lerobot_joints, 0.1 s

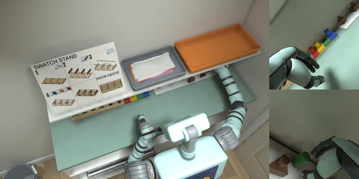R joints 45 59 -6 72 63 -75 40, 652 -518 91, 13 -5 -99, 94 -30 14, 40, tips 12 13 104, 17 65 105, 3 65 105. L joints 30 9 -30 144 42 -147 89, 417 102 103, 24 1 -97, -97 -1 -24, 18, tips 13 -24 104, 18 -54 105, 3 -55 105. Torso joints 172. Base. Camera -140 296 1449, 51 -15 -85, -34 -94 -4
{"right_j1.pos": 45.3, "right_j2.pos": 58.8, "right_j3.pos": -5.5, "right_j4.pos": 71.8, "right_j5.pos": 63.0, "right_j6.pos": -74.6, "right_j7.pos": 40.1, "right_grip.pos": 49, "right_thumb_x.pos": 12.3, "right_thumb_y.pos": 13.2, "right_thumb_z.pos": 104.1, "right_index_x.pos": 17.3, "right_index_y.pos": 65.2, "right_index_z.pos": 105.3, "right_middle_x.pos": 3.2, "right_middle_y.pos": 65.4, "right_middle_z.pos": 104.9, "left_j1.pos": 29.6, "left_j2.pos": 9.2, "left_j3.pos": -30.4, "left_j4.pos": 144.5, "left_j5.pos": 41.6, "left_j6.pos": -146.9, "left_j7.pos": 89.0, "left_grip.pos": 22, "left_thumb_x.pos": 12.8, "left_thumb_y.pos": -23.8, "left_thumb_z.pos": 104.3, "left_index_x.pos": 17.6, "left_index_y.pos": -54.1, "left_index_z.pos": 105.0, "left_middle_x.pos": 3.1, "left_middle_y.pos": -54.9, "left_middle_z.pos": 104.9, "t1.pos": 171.8, "forward.pos": 0.0, "left.pos": 0.0, "turn_left.pos": 0.0}

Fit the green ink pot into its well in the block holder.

{"right_j1.pos": 45.5, "right_j2.pos": 58.7, "right_j3.pos": -5.6, "right_j4.pos": 71.2, "right_j5.pos": 62.9, "right_j6.pos": -74.3, "right_j7.pos": 39.7, "right_grip.pos": 49, "right_thumb_x.pos": 12.2, "right_thumb_y.pos": 13.3, "right_thumb_z.pos": 104.1, "right_index_x.pos": 17.2, "right_index_y.pos": 65.3, "right_index_z.pos": 105.3, "right_middle_x.pos": 3.2, "right_middle_y.pos": 65.0, "right_middle_z.pos": 104.9, "left_j1.pos": 29.6, "left_j2.pos": 9.2, "left_j3.pos": -30.5, "left_j4.pos": 144.4, "left_j5.pos": 41.6, "left_j6.pos": -146.9, "left_j7.pos": 89.1, "left_grip.pos": 22, "left_thumb_x.pos": 12.8, "left_thumb_y.pos": -24.0, "left_thumb_z.pos": 103.9, "left_index_x.pos": 17.6, "left_index_y.pos": -54.0, "left_index_z.pos": 105.0, "left_middle_x.pos": 3.2, "left_middle_y.pos": -55.2, "left_middle_z.pos": 104.9, "t1.pos": 171.8, "forward.pos": 0.0, "left.pos": 0.2, "turn_left.pos": 0.0}
